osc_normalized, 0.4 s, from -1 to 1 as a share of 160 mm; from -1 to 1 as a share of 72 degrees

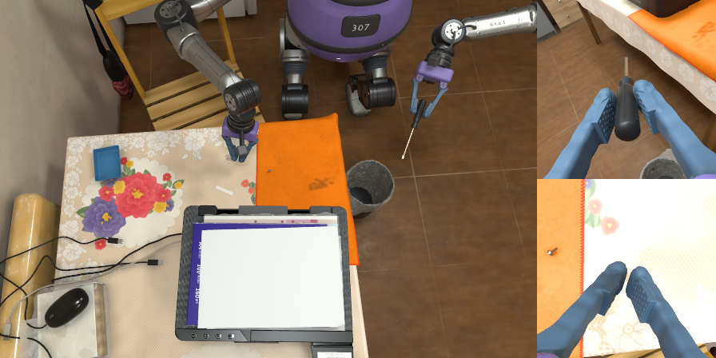R 575 -393 78, 31 -14 -94, -26 -96 6, 3. L 503 98 125, 84 -39 -37, -42 -91 0, 15. Camera 1012 -321 1142, -32 0 -95, 7 100 -2

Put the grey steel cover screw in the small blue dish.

[0.018, 0.062, -0.037, 0.028, 0.026, -0.077, 0.60, 0.000, 0.001, -0.001, 0.000, 0.000, 0.000, 1.00]
